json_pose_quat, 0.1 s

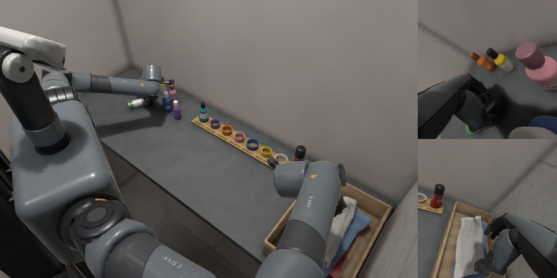R 567 -259 207, -1 -2 -100, 99 -11 -1, 58, tips 17 9 124, 27 84 125, 6 84 125, -16 84 121. L 376 628 28, -27 3 -96, -9 -100 0, 31, tips 17 -23 124, 26 -70 125, 6 -70 125, -15 -69 121. Base. Camera 150 -534 933, 29 63 -72, 89 -46 -4
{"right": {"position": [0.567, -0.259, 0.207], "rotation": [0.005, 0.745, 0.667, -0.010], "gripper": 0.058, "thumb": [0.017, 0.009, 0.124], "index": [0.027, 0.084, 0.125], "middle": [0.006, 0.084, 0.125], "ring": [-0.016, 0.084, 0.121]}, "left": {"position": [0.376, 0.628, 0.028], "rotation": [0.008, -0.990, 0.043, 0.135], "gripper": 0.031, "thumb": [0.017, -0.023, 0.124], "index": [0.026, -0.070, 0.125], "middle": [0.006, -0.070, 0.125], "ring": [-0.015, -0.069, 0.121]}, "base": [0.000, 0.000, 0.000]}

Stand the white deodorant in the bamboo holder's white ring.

{"right": {"thumb": [0.017, 0.010, 0.124], "index": [0.027, 0.083, 0.125]}, "left": {"position": [0.376, 0.627, 0.028], "gripper": 0.016, "thumb": [0.017, -0.028, 0.123], "index": [0.026, -0.068, 0.125], "middle": [0.006, -0.069, 0.124], "ring": [-0.014, -0.067, 0.121]}}
